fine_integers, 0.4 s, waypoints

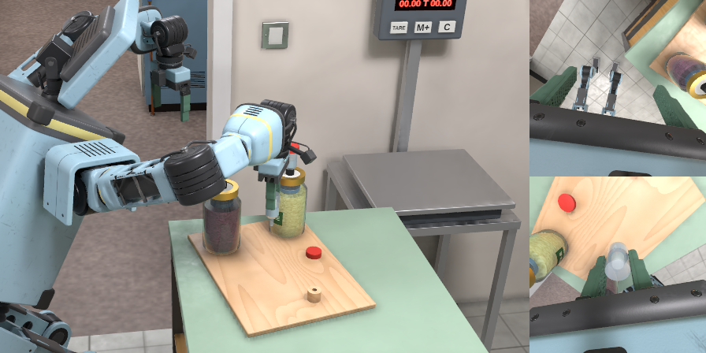R 421 -460 216, 0 -1 -100, -84 -55 1, 31. L 429 -54 304, 0 0 -100, 0 -100 0, 110. Base. Camera -682 -1596 1103, 61 64 -46, 74 -67 4
42073,-45993,21565,27573,-14855,112,3075,42853,-5444,30421,31415,23,8,11000,0,0,0

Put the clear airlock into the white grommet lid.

41114,-32910,28479,28937,-12148,109,29,42850,-5435,30424,31407,23,16,11000,0,3,0
